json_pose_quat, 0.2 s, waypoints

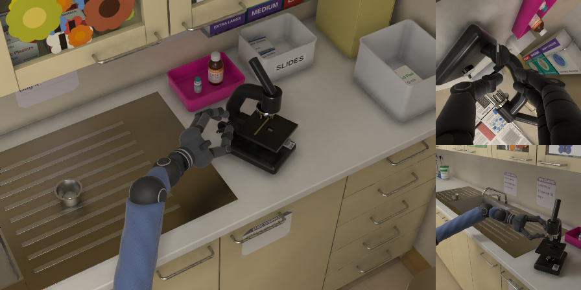R 532 -878 135, -33 -93 -17, 61 -35 71, 21, tips 0 -22 176, 15 21 178, -15 21 178. Camera 205 456 1602, 17 -64 -75, -97 -26 1
{"arm": {"position": [0.532, -0.878, 0.135], "rotation": [0.546, 0.748, 0.161, -0.341], "gripper": 0.021, "thumb": [0.000, -0.022, 0.176], "index": [0.015, 0.021, 0.178], "middle": [-0.015, 0.021, 0.178]}}

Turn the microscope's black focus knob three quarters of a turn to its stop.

{"arm": {"position": [0.524, -0.893, 0.132], "rotation": [0.552, 0.743, 0.160, -0.344]}}
